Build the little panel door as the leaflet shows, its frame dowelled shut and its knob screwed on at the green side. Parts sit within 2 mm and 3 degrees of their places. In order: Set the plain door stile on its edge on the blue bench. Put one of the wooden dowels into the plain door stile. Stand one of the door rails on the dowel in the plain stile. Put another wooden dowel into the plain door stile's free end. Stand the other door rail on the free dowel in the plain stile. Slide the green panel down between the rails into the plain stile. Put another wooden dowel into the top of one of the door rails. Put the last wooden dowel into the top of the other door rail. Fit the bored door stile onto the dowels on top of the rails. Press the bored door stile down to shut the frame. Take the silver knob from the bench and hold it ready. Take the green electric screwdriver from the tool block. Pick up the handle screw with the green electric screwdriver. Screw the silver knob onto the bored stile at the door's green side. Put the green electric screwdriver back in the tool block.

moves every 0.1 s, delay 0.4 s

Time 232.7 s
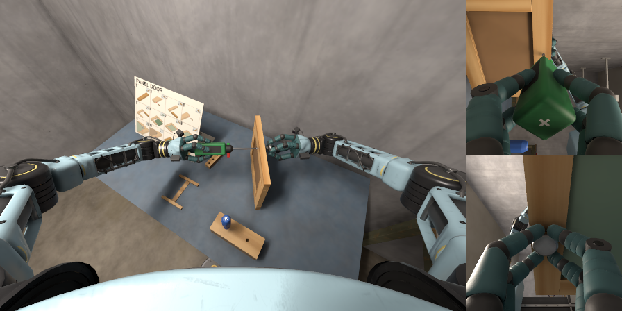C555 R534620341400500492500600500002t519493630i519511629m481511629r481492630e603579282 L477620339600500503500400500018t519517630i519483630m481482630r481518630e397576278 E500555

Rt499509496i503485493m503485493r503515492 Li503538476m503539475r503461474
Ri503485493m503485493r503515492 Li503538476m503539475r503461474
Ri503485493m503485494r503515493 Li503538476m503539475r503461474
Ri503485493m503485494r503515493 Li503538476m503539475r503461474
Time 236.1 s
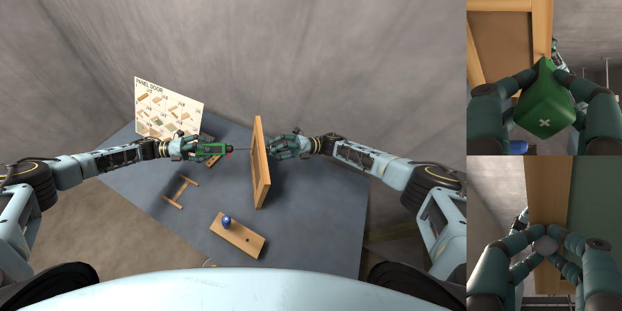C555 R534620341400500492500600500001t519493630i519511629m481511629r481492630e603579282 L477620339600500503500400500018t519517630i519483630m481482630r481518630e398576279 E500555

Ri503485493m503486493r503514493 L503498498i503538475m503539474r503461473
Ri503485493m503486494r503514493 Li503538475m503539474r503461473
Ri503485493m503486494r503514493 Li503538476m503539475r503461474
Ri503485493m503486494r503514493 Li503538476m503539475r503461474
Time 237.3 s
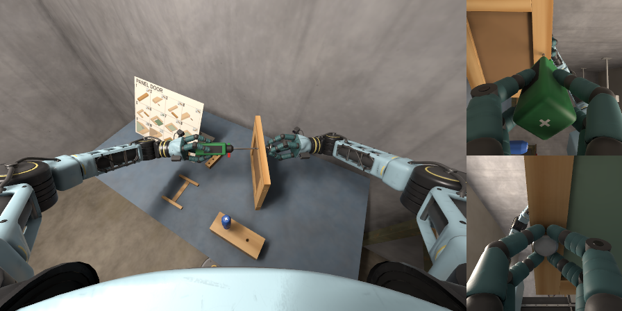C555 R534620341400500492500600500001t519493630i519511629m481511629r481492630e603579282 L477620339600500503500400500018t519517630i519483630m481482630r481518630e398576279 E500555

Ri503485493m504486494r504514493 Li503538476m503539475r503461474
Ri504485493m504486494r504514493 Li503538476m503539475r503461474
Ri504485493m504486494r504514493 Li503538476m503539475r503461474
Ri504485493m504486494r504514493 Li503538476m503539475r503461474
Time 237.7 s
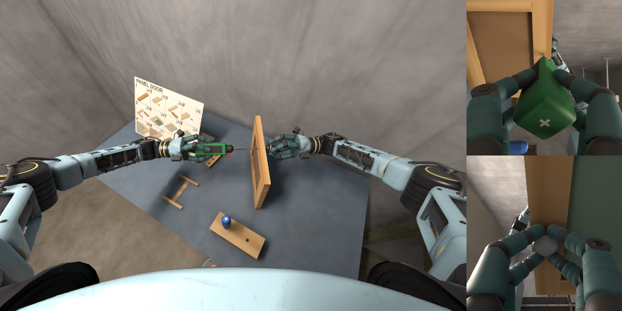C555 R534620341400500492500600500001t519493630i519511629m481511629r481492630e603579282 L477620339600500503500400500018t519517630i519483630m481482630r481518630e398576279 E500555

Ri504485493m504486494r504514493 Li503538476m503539475r503461474
Ri504485493m504486494r504514493 Li503538476m503539475r503461474
Ri504485493m504486494r504514493 Li503538476m503539475r503461474
Ri504485493m504486494r504514493 Li503538476m503539475r503461474
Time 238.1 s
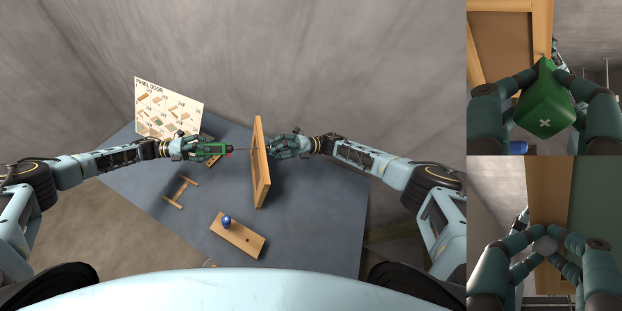C555 R534620341400500492500600500001t519493630i519511629m481511629r481492630e603579282 L477620339600500503500400500018t519517630i519483630m481482630r481518630e398576279 E500555

Ri504485493m504486494r504514493 Li503538476m503539475r503461474
Ri504485493m504486494r504514493 Li503538476m503539475r503461474
Ri504485493m504486494r504514493 Li503538476m503539475r503461474
Ri504485493m504486494r504514493 Li503538476m503539475r503461474
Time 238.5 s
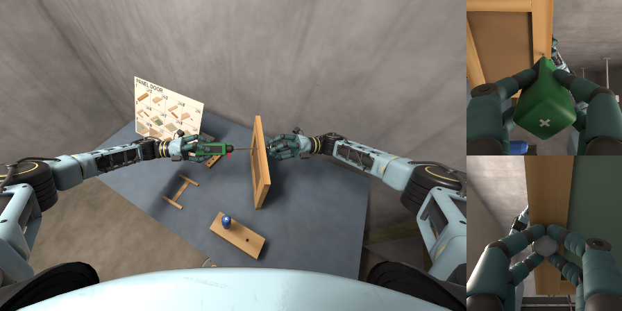C555 R534620341400500492500600500001t519493630i519511629m481511629r481492630e603579282 L477620339600500503500400500018t519517630i519483630m481482630r481518630e398576279 E500555

Ri504485493m504486494r504514493 Li503538476m503539475r503461474
Ri504485493m504486494r504514493 Li503538476m503539475r503461474
Ri504485493m504486494r504514493 Li503538475m503539474r503461473
Ri504485493m504486494r504514493 Li503538475m503539474r503461473
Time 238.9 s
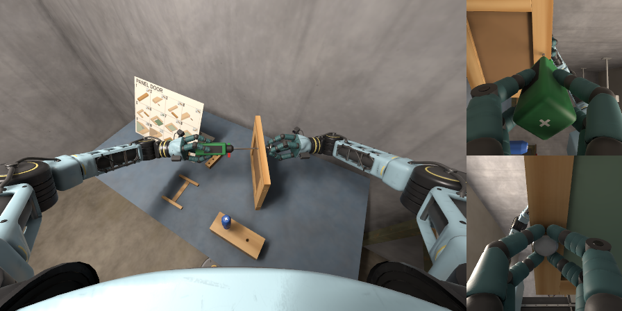C555 R534620341400500492500600500001t519493630i519511629m481511629r481492630e603579282 L477620339600500503500400500018t519517630i519483630m481482630r481518630e398576279 E500555

R497499498i504485493m504486494r504514493 Li503538476m503539475r503461474
R496499498i504485493m504486494r504514493 L504498498i503538476m503539475r503461474
R495499498i504485493m504486494r504514493 L505498498i503538476m503539475r503461474
Rt498509496i504485493m504486494r504514493 Lt498477489i503538475m503539474r503461473
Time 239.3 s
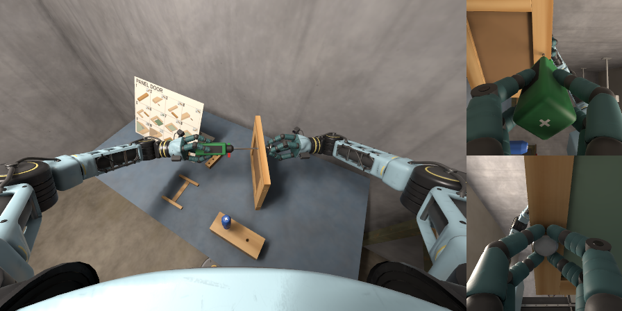C555 R534620341400500492500600500001t519493630i519511629m481511629r481492630e603579282 L477620339600500503500400500018t519517630i519483630m481482630r481518630e398576279 E500555

R494499498i504485493m504486494r504514493 L506498498i503538475m503539474r503461473
Ri504485493m504486494r504514493 Li503538475m503539474r503461473
Ri504485493m504486494r504514493 Li503538476m503539475r503461474
Ri504486494m504486494r504514494 Li503538476m503539475r503461474
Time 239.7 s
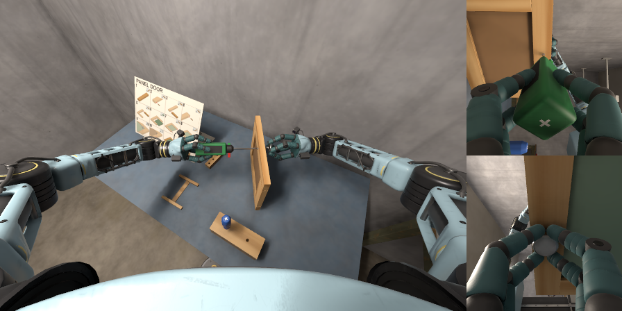C555 R534620341400500492500600500001t519493630i519511629m481511629r481492629e603579282 L478620339600500503500400500018t519517630i519483630m481482630r481518630e398576279 E500555

Ri504486494m504486494r504514494 L506498498501501499500i503538476m503539475r503461474
Ri504485494m504486494r504513494 Li503538476m503539475r503461474
Ri504485494m504486494r504514494 Li503538476m503539475r503461474
Ri504485493m504486493r504514493 Li503538476m503539475r503461474
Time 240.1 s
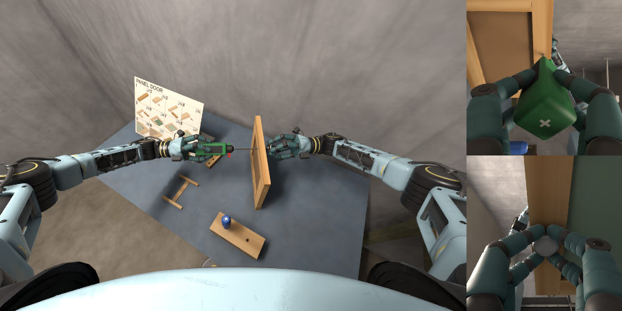C555 R534620341400500492500600500001t519493630i519511629m481511629r481492629e603579282 L478620339600500503500400500018t519517630i519483630m481482630r481518630e398576279 E500555

Ri504486493m504486494r504514494 Li503538476m503539475r503461474
Ri504486493m504486494r504514494 L506499498i503538476m503539475r503461474
Ri504486493m504486494r504513493 Li503538476m503539475r503461474
Ri504486493m504486494r504514493 Li503538476m503539475r503461474
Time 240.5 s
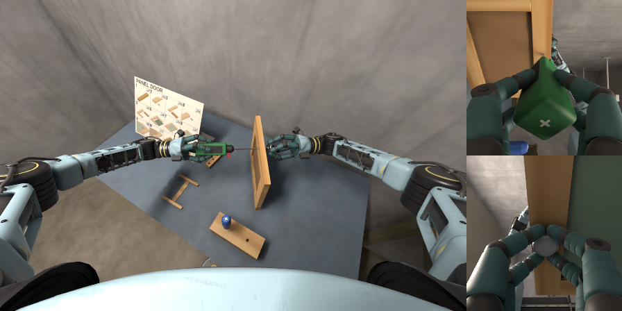C555 R534620341400500492500600500001t519493630i519511629m481511629r481492629e603579282 L478620339600500503500400500018t519517630i519483630m481482630r481518630e398576279 E500555

Ri504486493m504486494r504514493 L506498498i503538476m503539475r503461474
Ri504486494m504486494r504513494 Li503538476m503539475r503461474
Ri504486494m504486494r504513494 Li503538476m503539475r503461474
Ri504486494m504486494r504513494 L506498498i503538476m503539475r503461474
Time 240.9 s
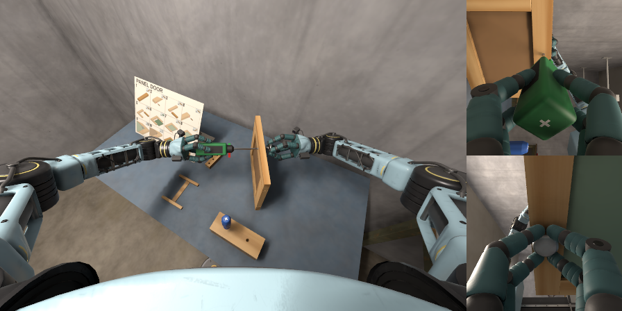C555 R534620341400500492500600500001t519493630i519510629m481511629r481492629e603579282 L478620339600500503500400500018t519517630i519483630m481482630r481518630e398576279 E500555

Ri504486493m504486494r504513494 Li503538476m503539475r503461474
Ri504485493m504486494r504513494 Li503538476m503539475r503461474
Ri504485493m504486494r504513494 Li503538476m503539475r503461474
Ri504486493m504486494r504513494 Li503538476m503539475r503461474
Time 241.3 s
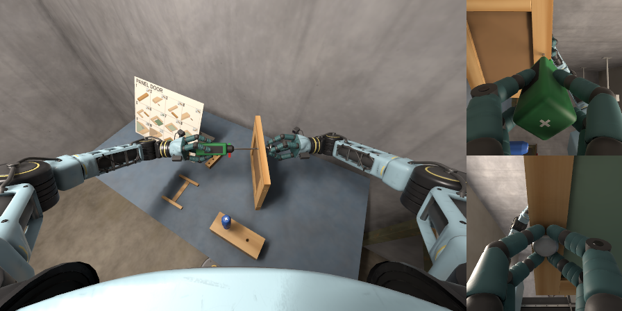C555 R534620341400500492500600500001t519493630i519511629m481511629r481492629e603579282 L478620339600500503500400500018t519517630i519483630m481482630r481518630e398576279 E500555

Ri504486493m504486494r504513494 Li503538476m503539475r503461474
Ri504486493m504486494r504513494 Li503538476m503539475r503461474
Ri504486494m504486494r504513494 Li503538476m503539475r503461474
Ri504486494m504486494r504513494 L506498498i503538476m503539475r503461474
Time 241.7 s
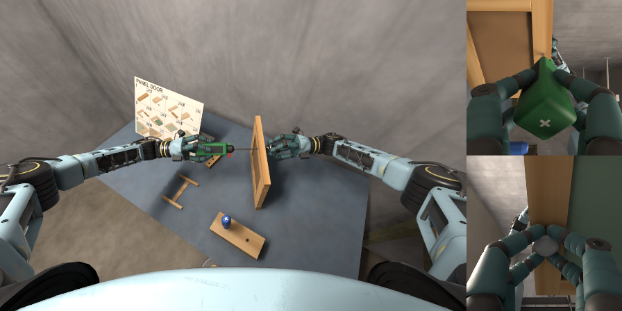C555 R534620341400500492500600500001t519493630i519511629m481511629r481492629e603579282 L478620339600500503500400500018t519517630i519483630m481482630r481518630e398576279 E500555

R494499498i504486494m504486494r504513494 Li503538476m503539475r503461474
Ri504486493m504486494r504513494 L507498498i503538476m503539475r503461474
Ri504486494m504486494r504513494 Li503538476m503539475r503461474
Ri504486494m504486494r504513494 Li503538476m503539475r503461474
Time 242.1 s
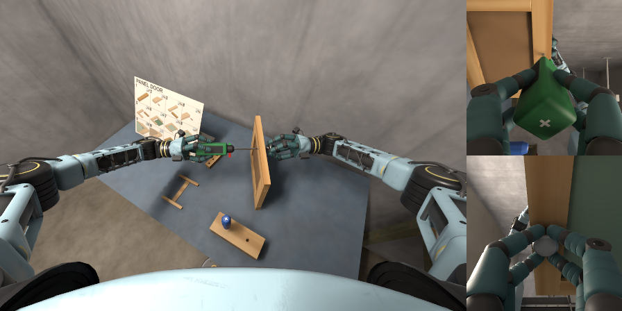C555 R534620341400500492500600500001t519493630i519511629m481511629r481492629e603579282 L478620339600500503500400500018t519517630i519483630m481482630r481518630e398576279 E500555

Ri504486494m504486494r504513494 Li503538476m503539475r503461474
Ri504486494m504486494r504513494 Li503538476m503539475r503461474
Ri504486494m504486494r504513494 Li503538476m503539475r503461474
Ri504486494m504486494r504513494 Li503538476m503539475r503461474
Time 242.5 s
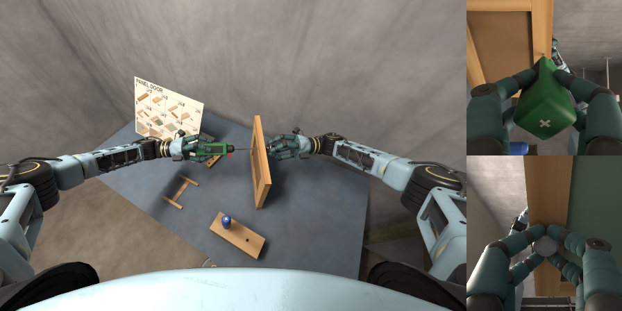C555 R534620341400500492500600500001t519493630i519511629m481511629r481493629e603579282 L478620339600500503500400500018t519517630i519483630m481482630r481518630e398576279 E500555

Ri504486494m504486494r504513494 Li503538476m503539475r503461474
Ri504486494m504486494r504513494 L507498498i503538476m503539475r503461474
Ri504486494m504486494r504513494 Li503538476m503539475r503461474
R494498498t499509495i504486493m504486493r504513494 Li503538476m503539475r503461473
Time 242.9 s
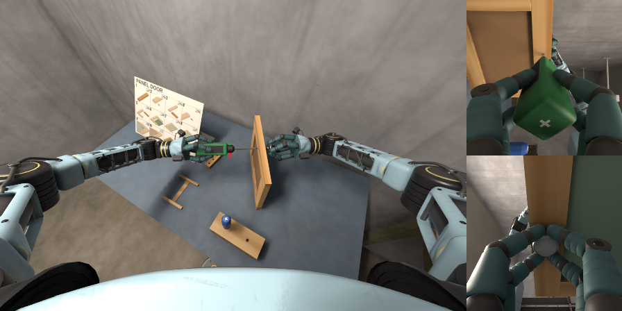C555 R534620341400500492500600500001t519493630i519511629m481511629r481493629e603579282 L478620339600500503500400500018t519517630i519483630m481482630r481518630e398576279 E500555

Ri504486493m504486493r504513494 Li503538476m503539475r503461473
Ri504486494m504486494r504513494 Li503538476m503539475r503461474
Rt499509496i504485494m504485494r504513494 Li503538476m503539475r503461474
Ri504485494m504485494r504513494 Li503538476m503539475r503461474
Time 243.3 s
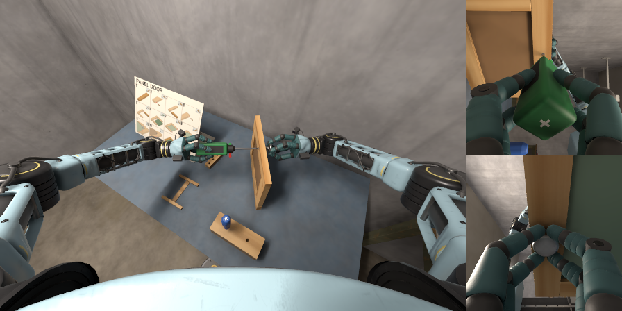C555 R534620341400500492500600500001t519494630i519511629m481511629r481493629e603579282 L479620339600500503500400500018t519517630i519483630m481482630r481518630e398576279 E500555

Ri504485494m504485494r504512495 Li503538476m503539475r503461473
Ri504485493m504485493r504512494 Li503538476m503539475r503461473
Ri504485493m504485493r504512494 Li503538476m503539475r503461473
Ri504485493m504485493r504512494 Li503538476m503539475r503461474
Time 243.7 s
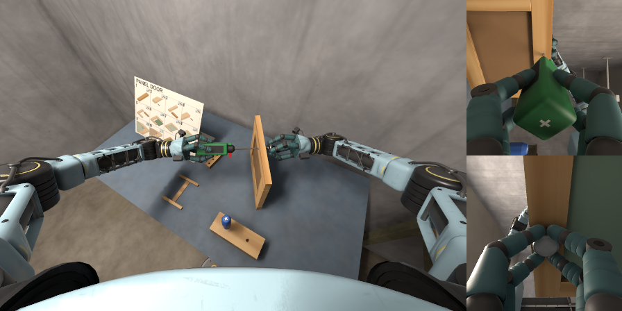C555 R534620341400500492500600500001t519494629i519511629m481512629r481493629e603579281 L479620339600500503500400500018t519517630i519483630m481482630r481518630e398576279 E500555

Ri504485494m504485494r504512495 Li503538476m503539475r503461473
Ri504485494m504485494r504512495 L507498498i503538476m503539475r503461473
Ri504485494m504485494r504512495 Li503538476m503539475r503461473
Ri504485493m504485493r504512494 Li503538476m503539475r503461473
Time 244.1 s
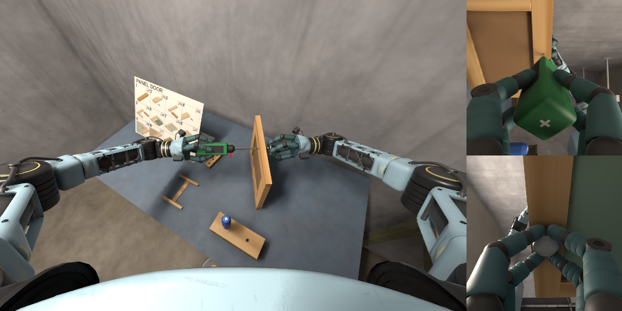C555 R534620341400500492500600500001t519494629i519511629m481511629r481493629e603579281 L479620339600500503500400500018t519517630i519483630m481482630r481518630e398576279 E500555

Ri504485493m504485493r504512494 Li503538476m503539475r503461473
Ri504485493m504485493r504512494 Li503538476m503539475r503461473
Ri504485493m504485493r504512494 Li503538476m503539475r503461473
Ri504485493m504485493r504512494 Li503538476m503539475r503461474
